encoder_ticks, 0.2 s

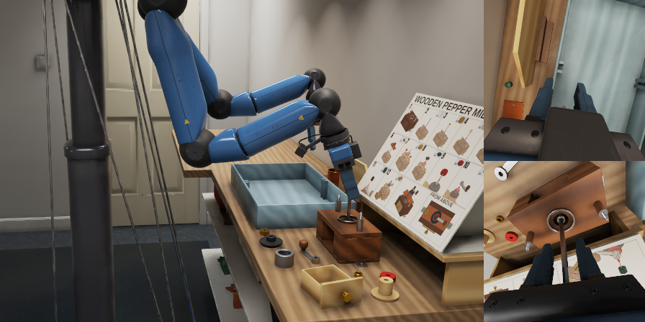R joints 18 8 111 1 -98 -2, 521 -356 149, 34 -9 -94, 27 96 1, 36. L joints -6 28 84 25 -108 -75, 588 69 171, 0 -40 -92, -100 0 0, 36. Torso joints 805. Base. Camera 18 -1485 505, 19 95 -23, 98 -19 2
2256,2140,3307,2065,933,2026,36,1975,2366,3008,2330,822,1194,36,805,0,0,2048

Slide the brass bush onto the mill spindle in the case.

2258,2121,3359,2064,894,2030,54,1975,2366,3010,2330,821,1195,36,805,0,0,2048
